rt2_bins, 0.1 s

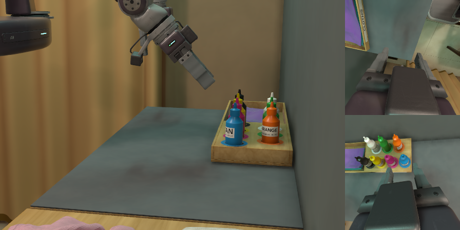R 598 -102 179, 67 11 -74, 15 -99 -1, 54. L 410 296 200, 8 0 -100, -100 -1 -8, 71. Base. Camera 724 -1203 337, -17 96 -21, 98 18 1

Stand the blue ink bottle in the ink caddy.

0 116 128 133 126 138 129 70 128 128 128 128 128 128 37 128 128 128
